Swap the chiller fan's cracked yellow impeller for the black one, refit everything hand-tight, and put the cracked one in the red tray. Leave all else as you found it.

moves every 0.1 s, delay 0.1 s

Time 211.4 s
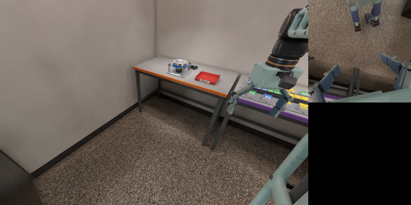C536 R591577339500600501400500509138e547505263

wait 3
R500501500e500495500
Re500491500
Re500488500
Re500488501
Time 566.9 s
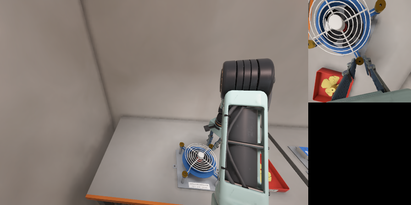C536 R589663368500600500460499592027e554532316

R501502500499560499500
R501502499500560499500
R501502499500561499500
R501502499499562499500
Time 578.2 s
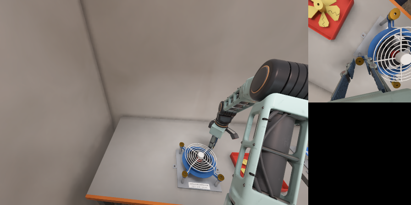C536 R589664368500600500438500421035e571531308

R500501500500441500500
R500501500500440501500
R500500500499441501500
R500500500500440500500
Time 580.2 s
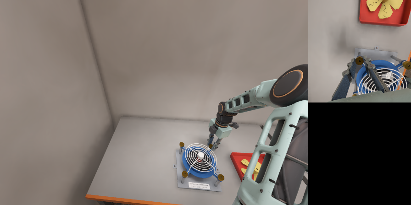C536 R589664368499600500518500402027e580533305

R501500499499560499500
R501500499499559499500
R501500499499559499500
R501500500499559499500
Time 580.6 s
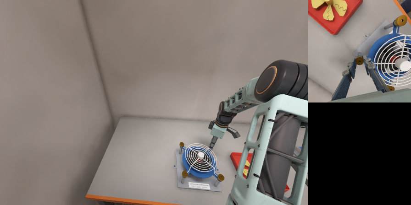C536 R589664368499600501434500424027e572531308

R501500500499560499500
R501500500499560499500
R500500500499559499500
R500500500499559499500
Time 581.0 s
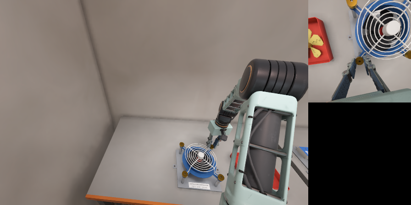C536 R589664368500600500400500504027e564531312

R500500500500559499500
R500500500500560499500e476504510
R500500500500560499500
R500500500499560499500
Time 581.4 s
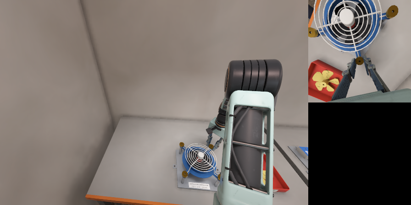C536 R589664368499600500441499580027e555532315

R500500500499560499500
R500500500499560499500
R500500500499560499500
R500500500499559499500
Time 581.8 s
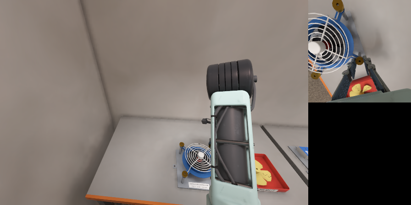C536 R589664368499600500527500596027e546535319

R500500500499559499500
R500500500499559499500
R500500501500560499500
R500500501500560499500
